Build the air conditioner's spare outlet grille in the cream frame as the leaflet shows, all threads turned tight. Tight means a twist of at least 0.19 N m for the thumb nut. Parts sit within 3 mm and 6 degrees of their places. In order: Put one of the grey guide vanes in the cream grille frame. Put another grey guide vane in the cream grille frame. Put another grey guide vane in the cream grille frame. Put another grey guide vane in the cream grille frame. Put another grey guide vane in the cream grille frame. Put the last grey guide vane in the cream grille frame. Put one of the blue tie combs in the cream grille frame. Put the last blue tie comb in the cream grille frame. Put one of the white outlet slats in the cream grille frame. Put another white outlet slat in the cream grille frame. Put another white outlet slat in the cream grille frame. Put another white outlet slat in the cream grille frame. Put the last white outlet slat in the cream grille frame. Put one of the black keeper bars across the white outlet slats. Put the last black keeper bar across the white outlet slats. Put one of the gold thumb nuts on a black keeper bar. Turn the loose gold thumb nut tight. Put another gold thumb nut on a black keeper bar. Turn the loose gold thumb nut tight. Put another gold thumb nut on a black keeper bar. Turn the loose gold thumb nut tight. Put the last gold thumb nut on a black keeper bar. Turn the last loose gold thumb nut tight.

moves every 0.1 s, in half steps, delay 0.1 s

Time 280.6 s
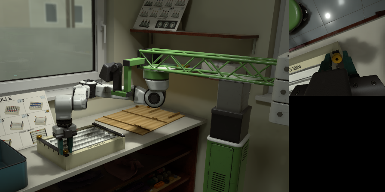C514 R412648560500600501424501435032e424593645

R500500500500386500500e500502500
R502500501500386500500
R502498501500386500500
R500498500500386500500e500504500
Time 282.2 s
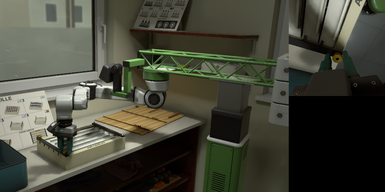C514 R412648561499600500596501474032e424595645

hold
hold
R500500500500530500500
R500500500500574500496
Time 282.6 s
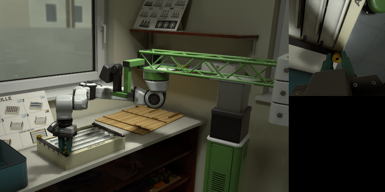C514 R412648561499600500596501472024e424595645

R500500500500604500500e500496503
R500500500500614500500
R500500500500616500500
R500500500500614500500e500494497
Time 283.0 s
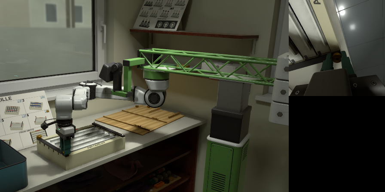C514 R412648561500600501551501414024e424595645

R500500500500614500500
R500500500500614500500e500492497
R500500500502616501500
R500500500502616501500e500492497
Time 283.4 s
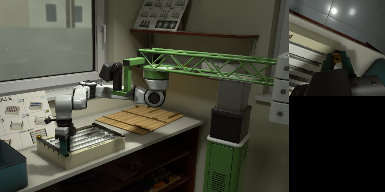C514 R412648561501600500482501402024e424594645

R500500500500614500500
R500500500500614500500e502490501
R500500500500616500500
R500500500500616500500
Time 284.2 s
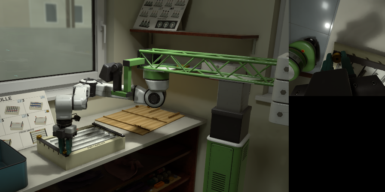C514 R412648561500600500408501538024e424591646

R498498499500616500500
R498498499499614502500e502484501
R498498499499614502500
R498498499500616500500
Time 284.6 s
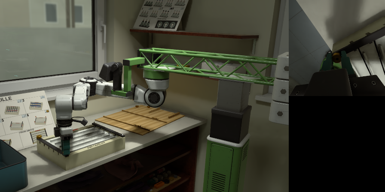C514 R412648561500600500466500594024e424589646

R498498499500616500500e501486498
R498498499499616502500
R498498499499614502500
R497498500500614500500e501488498
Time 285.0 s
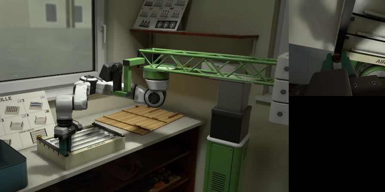C514 R412648560500600499538501592024e425587646

R497498500500586500500
R497498500502542501500
hold
hold
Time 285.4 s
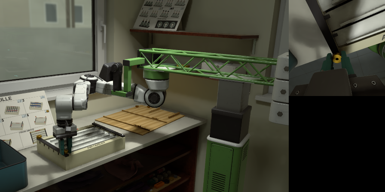C514 R412648560500600500583500555024e425586646

R500498500499500502510
R499498502499500502507
hold
hold
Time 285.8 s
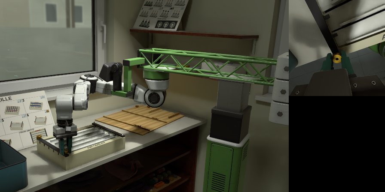C514 R412648561499600500584501554027e425586646

R501500498500498500500
R501500498500470500500
R501500498500426500500e500502500
R500498500500396500500
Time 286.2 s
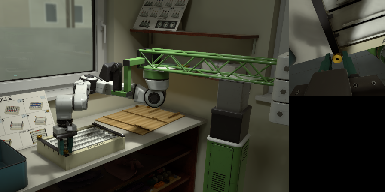C514 R412648560499600500575501567031e425586646

R500498500500386500500
R500500500500386500500e498510499
R500500500500386500500
R500500500500384500500
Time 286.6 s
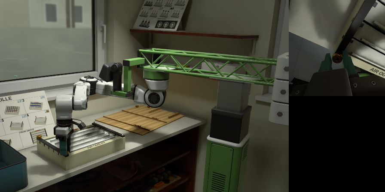C514 R412648560500600499503501600031e424588646

R502500501502384501500e498512499
R502500501502386501500
R500498500500386500500e500502497
R500500500501384498500
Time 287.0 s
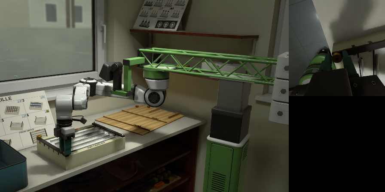C514 R412648561500600500427500569031e424590646

R500498500500384500500
R501500498500386500500e500504497
R500500500500386500500
R500498500500384500500
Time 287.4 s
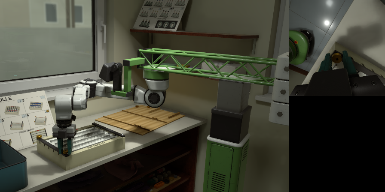C514 R412648561501600500400501503031e424592646

R502500501500384500500e500504500
R502500501500386500500
R500500500500386500500
R498498499500386500500e500502497
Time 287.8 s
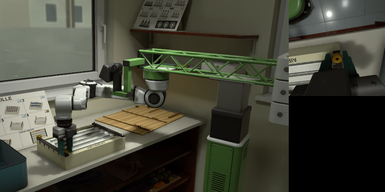C514 R412648561501600501431501427031e424593645

R500498500500384500500
R502500501500384500500
R502502501500386500500e500504503
R500498500500386500500
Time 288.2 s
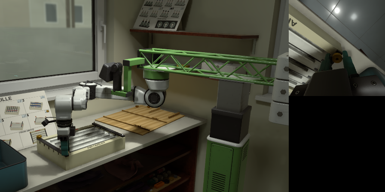C514 R412648561500600501518501402031e424595645

R498498499500386500500
R500500500500386500500e500502503
R500500500500386500500
R500498500500414500500
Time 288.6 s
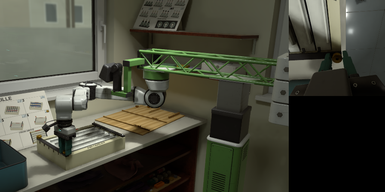C514 R412648561499600501585501447031e424595645

R500500500500458500500
hold
R500500500500500500489
hold
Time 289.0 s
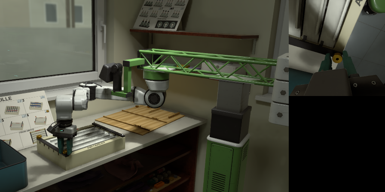C514 R412648561499600501596501474031e424596645

hold
hold
hold
R500498500500528500500
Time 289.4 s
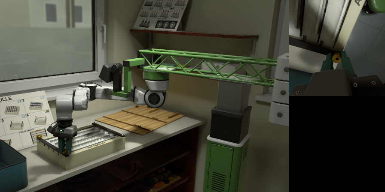C514 R412648560499600501596501473024e424596645

R500498500500574500500e500492497
R500498500500604500500
R500498500500614500500e500494500
R500498500499616502500
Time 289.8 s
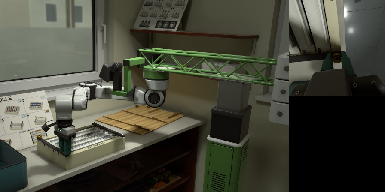C514 R412648560500600501568501427024e424595645

R500498500499614502500e500494500
R500498500500614500500
R500498500500616500500e500492500
R500498500500616500500
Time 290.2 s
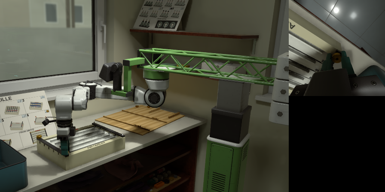C514 R412648561500600501492501400024e424595645

R500500500500614500500e500490497
R500500500500614500500
R500500500500616500500e500490497
R500500500500616500500
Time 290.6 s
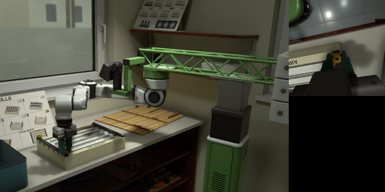C514 R412648561501600500421501439024e424593646

R500500500500614500500e502490501
R500500500500614500500
R500500500500616500500
R498500499500616500500e500490500
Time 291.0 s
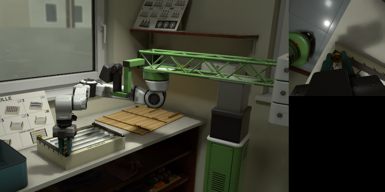C514 R412648561501600500402501518024e424592646

R498500499500614500500
R498500499500614500500
R500500500500616500500e502488501
R500500500500616500500
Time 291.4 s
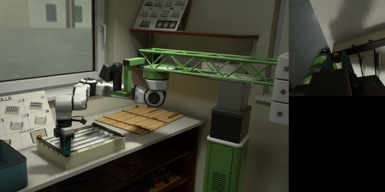C514 R412648560501600499448501585024e424591646

R500500500500614500500
R500500500500614500500e500492497
R500500500502616501500
R500500500502616501500e501486498
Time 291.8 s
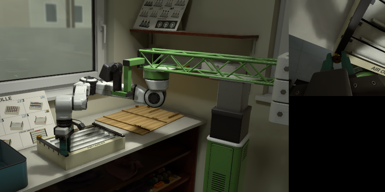C514 R412649561500600499518501598024e424588646

R500500500499614502500
R500500500499586502500
R500500500500542500500
hold
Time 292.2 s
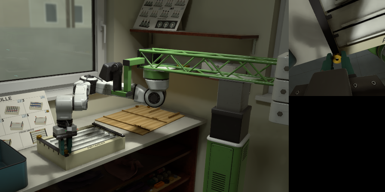C514 R412649561499600500583501556024e425587646

hold
R498498499500500500510
R498498499500500500507
hold
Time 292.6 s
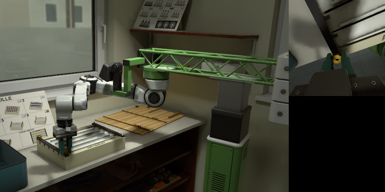C514 R412649561500600500584500555024e425587646

hold
hold
R502500501
R502500501500488500500
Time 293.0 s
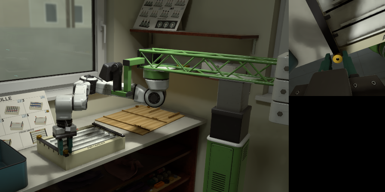C514 R412648560499600500584500555031e425587645

R500500500500448500500e500502503
R501500498500408500500
R501500498500390500500e500504503
R500500500500386500500
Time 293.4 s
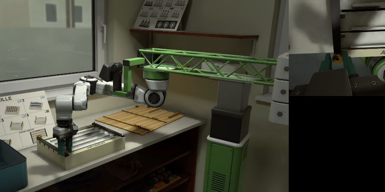C514 R412649560499600500560501580031e424587646

R500498500500386500500
R502498501500386500500e499510502
R500500500500384500500
R500500500500384500500e500504500
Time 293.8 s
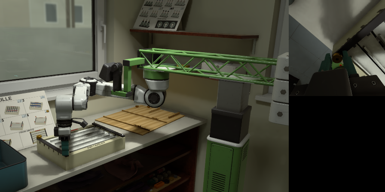C514 R412648561500600499471501596031e424589646

R500500500500386500500
R500498500500386500500
R500500500500384500500e498508496
R501500498500384500500
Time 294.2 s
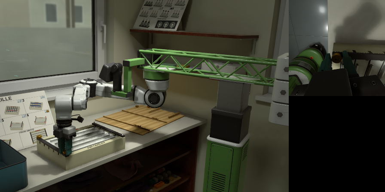C514 R412649561501600499410501543031e424592646

R502500501502386501500e499502494
R502500501502386501500
R500496500500384500500e500506500
R500498500500384500500
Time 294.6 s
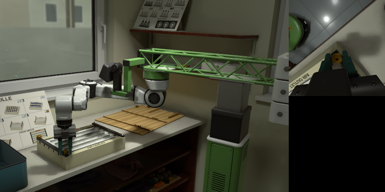C514 R412648561500600500408500462031e424593645

R500502500500386500500e500502500
R502500501500386500500
R500498500500386500500
R500500500500386500500e500502500
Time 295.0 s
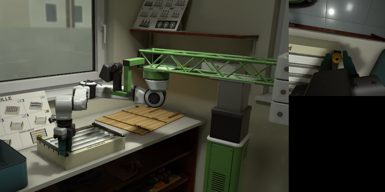C514 R412648561500600500467500406031e424594645

R500500500500384500500
R500498500500384500500
R500500500500386500500e500502500
R500498500500386500500
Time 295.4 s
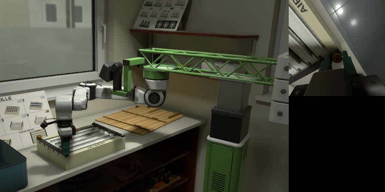C514 R412649561500600501548501412031e424595645

R500498500500386500500
R500500500500396500500e500504503
R500500500500436500500
R500500500500476500500
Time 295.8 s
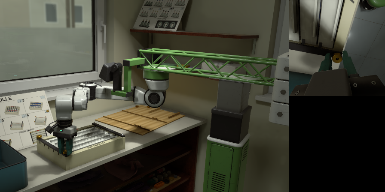C514 R412649561499600500595501469031e424596645

hold
R500498500500500500489
hold
hold
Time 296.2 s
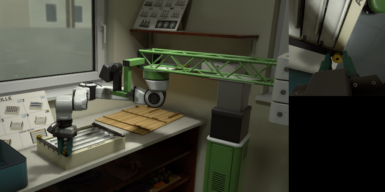C514 R412648561499600500597501474031e424596645

hold
hold
hold
R500500500
hold
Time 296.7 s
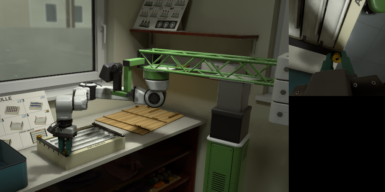C514 R412648560500600500597500474024e424596645

R500500500500512500500
R500500500500552500500
R500500500500592500500e500496500
R500500500500610500500
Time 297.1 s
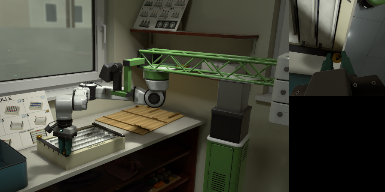C514 R412648560500600500587500451024e424596645

R500500500500614500500e500494497
R500500500502614501500
R500500500502614501500e500494497
R500500500500616500500
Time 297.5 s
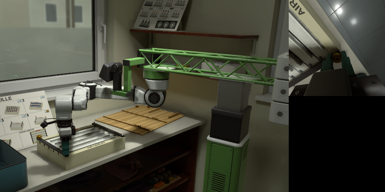C514 R412648561500600501523501403024e424595645

R500500500500616500500e500494500
R500500500500614500500
R500500500500614500500e500494500
R500500500502616501500
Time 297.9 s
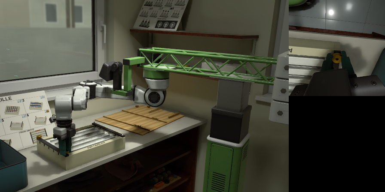C514 R412649561501600500443501418024e424594645

R500500500502616501500e502488501
R500500500500614500500
R500500500500614500500
R500500500500616500500e500492503
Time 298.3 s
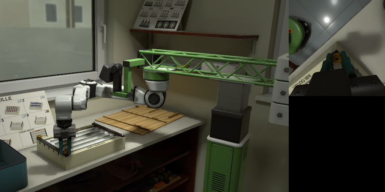C514 R412649561501600500401501487024e424592646

R500500500500616500500
R498500499500614500500
R498500499500614500500e500494500
R498500499499616502500
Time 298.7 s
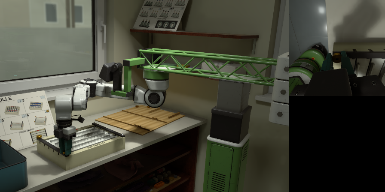C514 R412649561501600500424501565024e424592646

R498500499499616502500e502486501
R500500500500616500500
R500500500500614500500
R500500500500614500500e500492497
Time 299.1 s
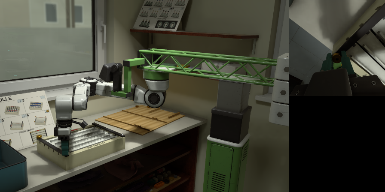C514 R412649561500600499497501600024e424589646

R500500500500616500500
R500500500500616500500e501486498
R500500500500604500500
R500500500500564500500
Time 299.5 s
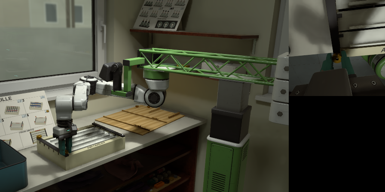C514 R412649561500600500572500570024e424588646

hold
hold
R498500499500500500510
R498500499500500500507
hold
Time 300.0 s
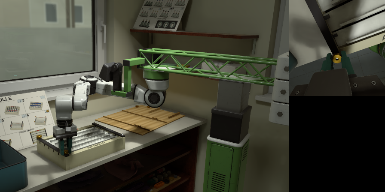C514 R412649561500600500584500555024e425587646

hold
R500500500
R502500501500472500500
R502500501500426500500e500500503
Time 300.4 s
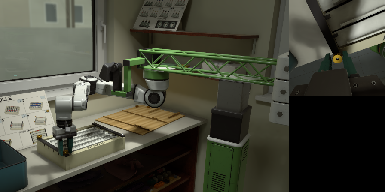C514 R412649560500600500582500557031e425587646

R500500500500396500500
R500498500500386500500
R500500500500384500500e499512502
R501500498500384500500
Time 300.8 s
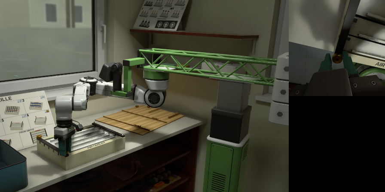C514 R412649561500600500533500594031e424589646

R501500498500386500500e500504500
R500498500500386500500
R499498502500386500500
R500500500500386500500e500504500
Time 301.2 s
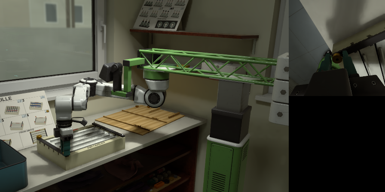C514 R412649560500600500443501582031e424590646

R503500500500384500500
R503498500500384500500
R500500500500386500500e500504500
R500500500500386500500
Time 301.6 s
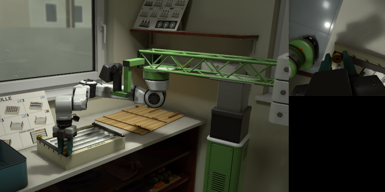C514 R412649560501600500401501513031e424592646

R500498500500384500500
R500498500500384500500e500504500
R500500500500386500500
R500500500500386500500e500500500
